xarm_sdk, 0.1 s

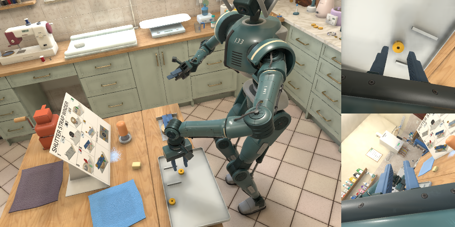R 420 -68 252, 69 69 22, 60 -37 -71, 22. L 484 347 52, 0 0 -100, 99 16 0, 38. Base. Camera 548 1052 880, -7 -79 -61, -98 18 -13
right.set_servo_cartesian([420.1, -68.2, 251.9, -72.8, -42.1, -56.5])
right.set_gripper_position(170)
left.set_servo_cartesian([484.4, 346.8, 51.6, -179.9, 0.0, 99.3])
left.set_gripper_position(296)
base.move(0.0, 0.0, 0.0)

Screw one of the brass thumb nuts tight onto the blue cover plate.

right.set_servo_cartesian([420.8, -52.8, 197.3, -88.3, -46.8, -49.6])
left.set_servo_cartesian([483.3, 348.2, 50.6, -180.0, 0.2, 99.4])
